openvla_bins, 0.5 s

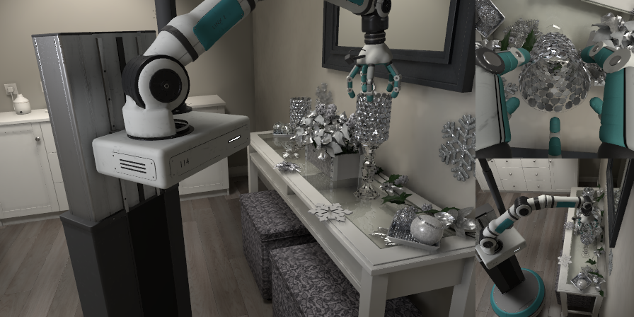R 432 -211 1147, 13 92 38, 48 -39 78, 110, tips 0 -62 147, 61 -20 147, 37 52 147, -37 51 147, -61 -20 147. Camera 558, -5 -94 -33

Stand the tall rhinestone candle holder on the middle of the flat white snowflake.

129 153 136 125 127 131 152 128 134 128 124 129 128 126 126 128 129 126 128 131 129 128
